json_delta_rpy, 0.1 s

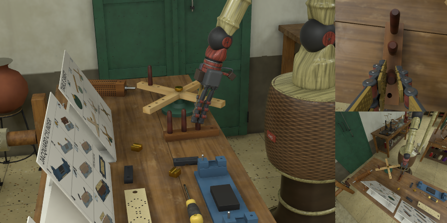R 515 30 855, 31 0 -95, 0 -100 0, 16. Base. Camera 1078 1466 1536, -28 -88 -39, -95 32 -3

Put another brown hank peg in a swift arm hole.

{"arm": {"position": {"x": 0.1, "y": 0.0, "z": 4.0}, "grip": 0.05}}
